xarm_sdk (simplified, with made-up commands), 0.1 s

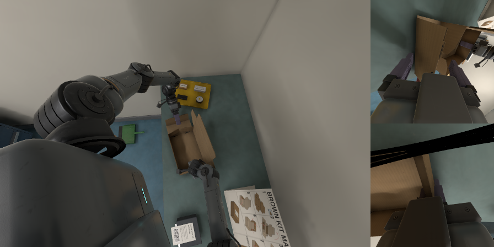R 257 89 824, 1 3 -100, -10 -99 -3, 13. L 287 417 871, -7 -72 -69, -7 -69 72, 94. Base. Head 66 69. Camera 183 51 1779, 15 33 -93, 91 -41 0
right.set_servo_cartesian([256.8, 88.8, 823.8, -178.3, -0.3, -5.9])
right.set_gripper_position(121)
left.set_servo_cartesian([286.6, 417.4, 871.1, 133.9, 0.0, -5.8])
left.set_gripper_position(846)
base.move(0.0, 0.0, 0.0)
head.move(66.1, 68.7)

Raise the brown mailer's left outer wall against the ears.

right.set_servo_cartesian([256.4, 87.3, 818.6, -174.5, 0.0, -5.9])
right.set_gripper_position(7)
left.set_servo_cartesian([290.7, 416.7, 859.1, 133.9, -0.1, -5.9])
base.move(-0.1, 0.1, 0.0)
head.move(66.0, 68.7)
